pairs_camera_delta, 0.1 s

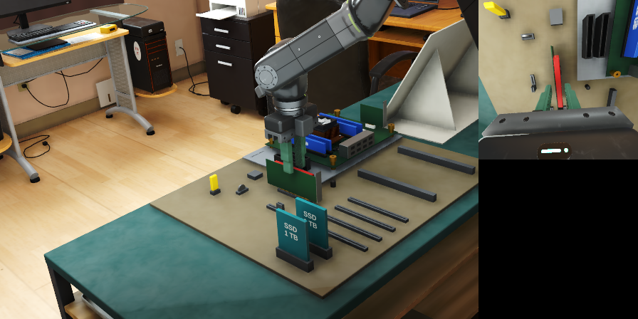R 115 9 1316, 10 90 43, 73 -36 58, 26. Base. Camera 670, -10 -90 -43

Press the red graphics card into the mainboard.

position x=+1 y=+13 z=+6 | base forward=+0 left=+0 turn_left=+0.0
